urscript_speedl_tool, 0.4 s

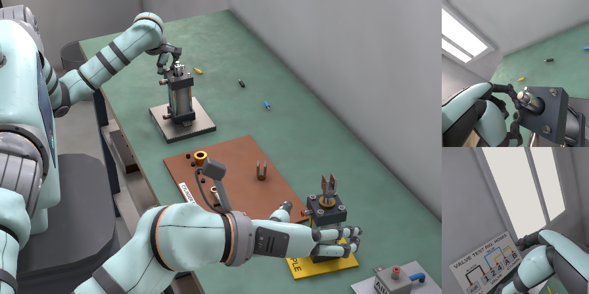R 113 575 565, 56 39 73, 80 -4 -59, 81, tips 13 -10 103, 18 89 104, 3 90 105. L -174 902 1476, 0 100 0, -18 0 -98, 4, tips 6 -27 90, 24 -49 92, 6 -37 60. Base. Camera 1066, -2 62 78, 100 3 0

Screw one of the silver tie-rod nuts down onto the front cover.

speedl(in_tool([0.001, -0.001, 0.000, 0.00, 0.00, 0.00]), a=5) # right
rq_move(0) # right
set_thumb([0.000, 0.000, 0.000]) # right
set_index([0.000, 0.000, 0.000]) # right
set_middle([0.000, 0.000, 0.000]) # right
speedl(in_tool([0.000, -0.001, 0.000, 0.00, 0.00, 0.00]), a=5) # left
rq_move(226) # left
set_thumb([0.029, 0.003, -0.001]) # left
set_index([-0.024, -0.007, -0.001]) # left
set_middle([0.000, 0.000, 0.000]) # left
set_base([0.000, 0.000, 0.000])
